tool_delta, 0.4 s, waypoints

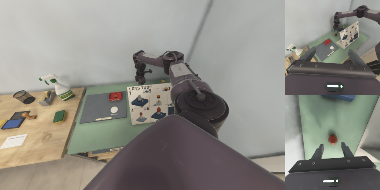R -15 626 623, 0 100 0, 37 0 -93, 58. L -401 146 116, 43 57 70, 82 7 -57, 110. Base. Head -50 51. Camera 709, 0 77 63, 100 0 0

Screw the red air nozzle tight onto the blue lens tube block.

R500500563500500500500 L500500500500500500500 B500500500
